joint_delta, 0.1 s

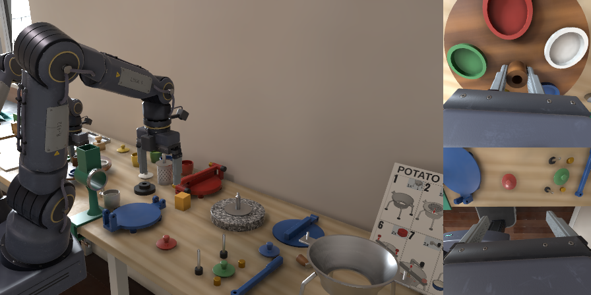R joints -13 -2 -15 114 -22 69 6, 340 -288 252, 0 0 -100, 0 -100 0, 110. L joints 16 47 -7 73 -17 55 -4, 550 391 60, 0 0 -100, 12 -99 0, 35. Torso joints 541. Base. Camera -374 -1007 687, 76 55 -34, 59 -81 1

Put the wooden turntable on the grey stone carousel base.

L462460505497498555508489
